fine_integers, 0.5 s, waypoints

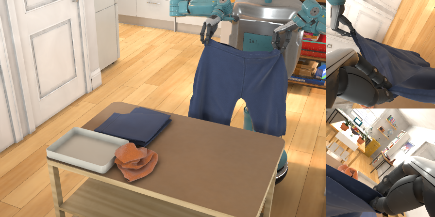R 519 -187 1166, 40 -11 -91, 88 -23 41, 0, tips 14 39 125, 25 48 125, 4 49 126. L 509 160 1172, 36 0 -93, 9 100 3, 0, tips 16 -37 126, 23 -51 126, 5 -50 127. Base. Camera 2348 441 1829, -80 -37 -47, -42 91 0
51869,-18689,116611,22011,16985,3623,0,1418,3860,12517,2455,4775,12490,417,4933,12615,50886,15998,117193,1278,27666,221,0,1581,-3666,12588,2327,-5093,12592,462,-4981,12697,0,0,0

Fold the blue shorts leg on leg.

51887,-18731,111904,22009,16974,3609,0,1685,5733,11873,1992,3749,12011,467,4267,12274,50883,15949,112479,1263,27668,215,0,1616,-5653,11898,2029,-3877,12109,488,-4210,12307,7,0,0
